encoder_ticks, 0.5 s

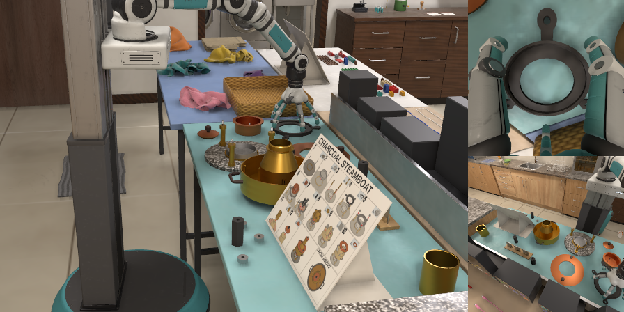R joints -28 84 51 0 45 -75, 651 319 35, 0 0 -100, -23 97 0, 158, tips 0 -97 143, 93 -30 143, 57 79 143, -57 79 143, -93 -30 142. Torso joints 860. Base. Camera 258 -1929 847, 6 92 -39, 100 -6 2
1727,3002,2631,2051,2557,1191,158,0,-97,143,93,-30,143,57,79,143,-57,79,143,-93,-30,142,860,0,0,2048

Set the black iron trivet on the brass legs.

1725,3040,2588,2046,2566,1191,158,0,-91,146,84,-27,147,52,71,147,-52,71,147,-83,-27,146,860,0,0,2048
